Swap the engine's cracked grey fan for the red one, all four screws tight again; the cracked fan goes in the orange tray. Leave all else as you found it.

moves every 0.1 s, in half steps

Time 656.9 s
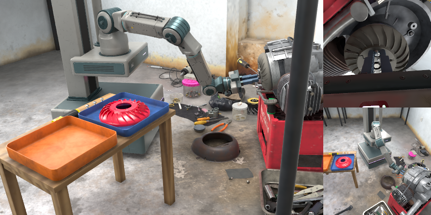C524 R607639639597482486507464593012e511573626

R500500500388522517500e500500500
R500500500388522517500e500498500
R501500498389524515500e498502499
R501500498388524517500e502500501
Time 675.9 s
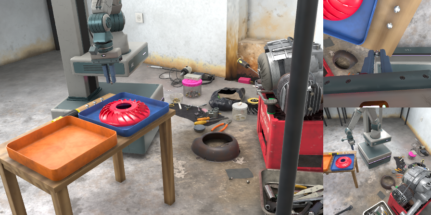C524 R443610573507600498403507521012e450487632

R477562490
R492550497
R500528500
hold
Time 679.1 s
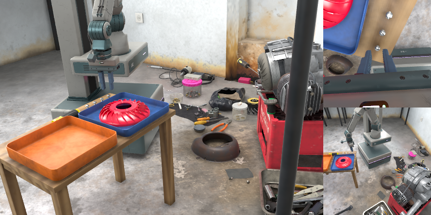C524 R439616571500600499403500523023e453490628

hold
hold
hold
R502474501501502498540
R509450505501504493540
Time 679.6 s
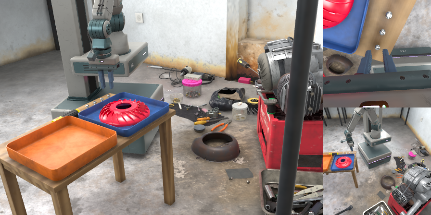C524 R439614572500600500403500524025e452490629

R544440522503510480540
R584454542507516468540
R617476558516522457540
R631496563522526449500
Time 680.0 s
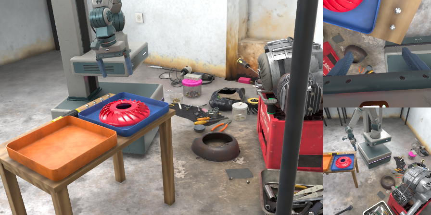C524 R453604579520598504407518534105e449484638

R639508562529526444500
R641510559530526442500
R644512553535526441500
R643512548540526442500
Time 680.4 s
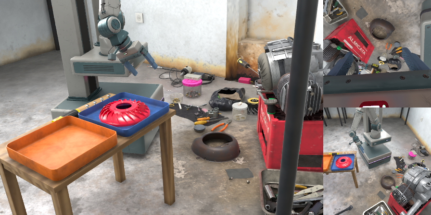C524 R481606591556581516427540555105e448486633

R641512544541526443500
R641512541540526445500
R639514540542524446500
R636518537542522446500
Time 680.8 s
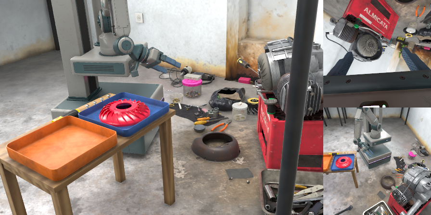C524 R505608598582554522451544575105e451498618

R632522539540522448500
R628526541538522448500
R625530544536522450500
R618536546535520449500
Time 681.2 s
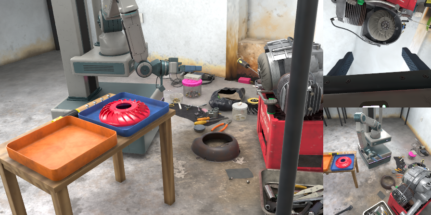C524 R535614608598511517480532593105e458521602

R615538551530520448500
R609542555528520448500
R606546559524518450500
R602548561519516449500
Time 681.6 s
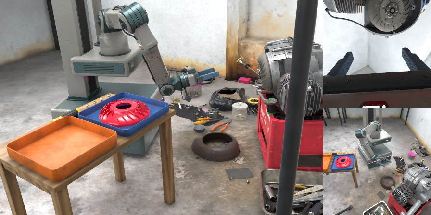C524 R557622619597474504500516599105e471556594

R601548563515516448500
R601546563512514449500
R600542557508510453500
R596534546506506459500
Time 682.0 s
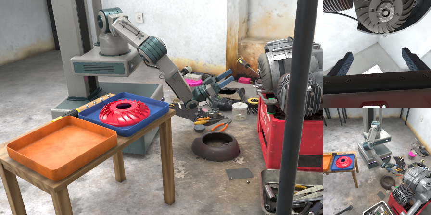C524 R577630631582443493513506599105e487591606

R588520530506504466500
R579510519505502474500
R565500505504500485500
R550498498
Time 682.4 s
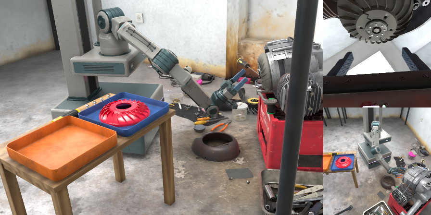C524 R593632635569429490514500599105e498607622

R529496495
hold
hold
hold
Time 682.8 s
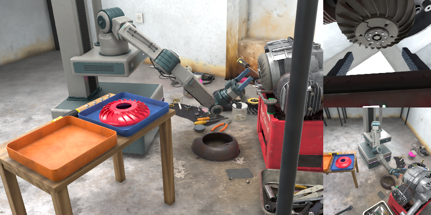C524 R597632635569429490514499599105e500607624

R520500500511498499500
R537500498520496498500
R542498498518496496500
R532496495
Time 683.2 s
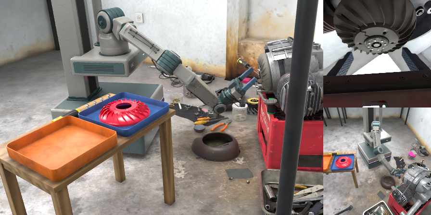C524 R602632634569429484512490599105e502610629

R520498498504500501500
R508498499502500501500
hold
hold
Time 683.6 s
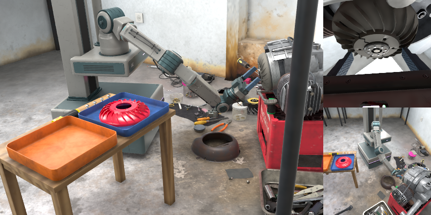C524 R605631634569429483512489599105e503610631

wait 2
R500498497
R502496497
R507496498
R510496500
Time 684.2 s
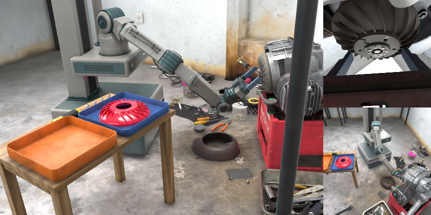C524 R606631633569429483512489599105e503610631

R508498499
R508498499
R511498499
hold
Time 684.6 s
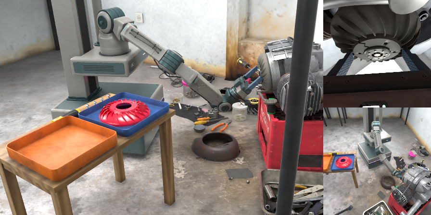C524 R607630633568429483512489599105e504611633

R500500500
hold
hold
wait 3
R500500500500500500460
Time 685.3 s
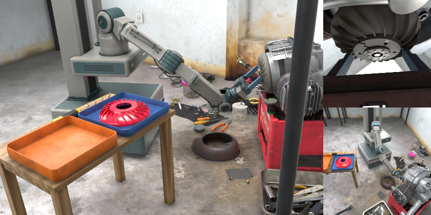C524 R607630633569429483512488599105e504611633

R500500500500500500460
R501498498500500500460
R501498498500500500490
R501498498500500500490
R501498498500500500490
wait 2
R475504503
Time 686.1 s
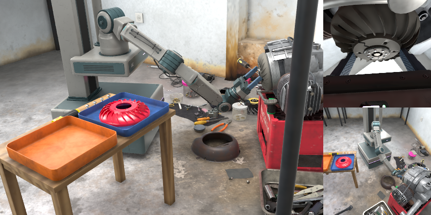C524 R607630633569429483512488599096e504611633

R445508505
R410510501502500507500
R392506492507498513500
R381494471513498525500
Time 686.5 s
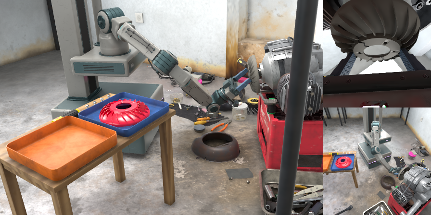C524 R592633634573434482513487598096e495606619

R380482452517496533500e403412384
R383468439521496539500e393390389
R385464439522498540500e390382407
R387458437522500540500
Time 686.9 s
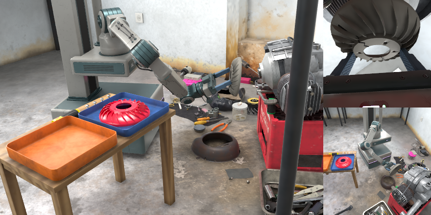C524 R569628623587458476516477596096e474587597

R388454439522500540500
R391452435522500540500
R393448435522502537500
R395446433520504536500
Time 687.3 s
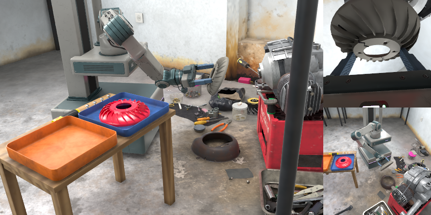C524 R547619610595488471524468592096e451557588

R396442432519506535500
R400440427517506533500
R402440424517508531500
R407438420515512529500e422342594
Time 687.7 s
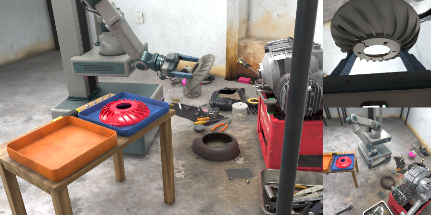C524 R529609597594511467534464587096e431522597

R411438416514514528500e433360605
R415438411512516527500e448380609
R414440405510518523500
R418442401508520522500
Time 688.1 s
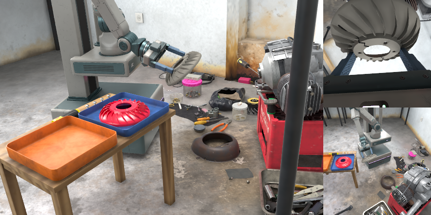C524 R509595578585534459552464578095e420497618

R420448395510522520500
R421452390508524519500e480466552
R419458386508528516500e476482534
R418466383508530516500e478496516
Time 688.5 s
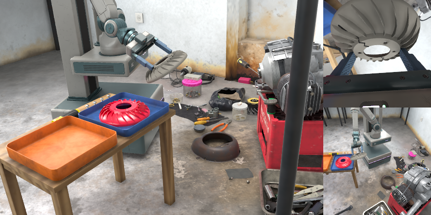C524 R492585556572547449568468566095e415489630

R418474383508530516500
R417484382509532517500
R411494383511534516500
R407502385511536516500
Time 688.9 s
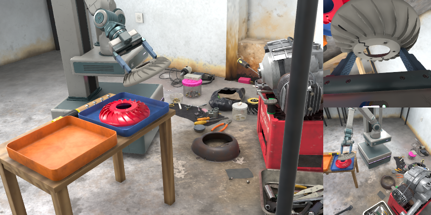C524 R476582532553559439584473547095e410492628

R402508388511536519500e453554456
R402516391511534521500e464558449
R397520395513532523500e483556447
R396522399512532524500e502552446
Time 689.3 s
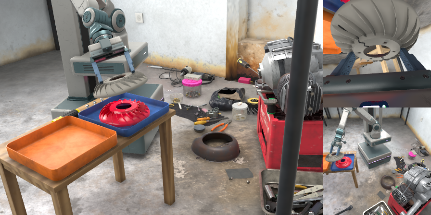C524 R455585510528570434596483523095e402503618

R395524403512530524500e511556443
R391524405512528524500
R393524407511526521500
R402522411509520515500
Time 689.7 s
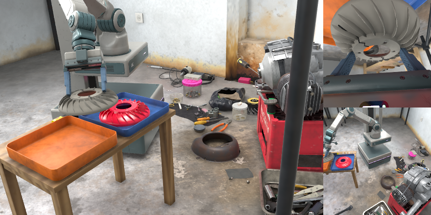C524 R434589491503578438600498502095e404516607

R413524417508516506500
R429530432506512502500
R448538447503508500500
R473544469501504498500
